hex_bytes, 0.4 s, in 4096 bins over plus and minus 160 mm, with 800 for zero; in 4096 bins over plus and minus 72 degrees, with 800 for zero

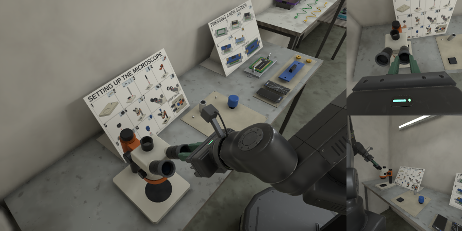R 23 474 333, -52 70 50, 69 0 72, 27. Base. Camera 1564, -2 72 70, 100 3 0

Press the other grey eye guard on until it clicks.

8047F67D8800800800C247FE800800
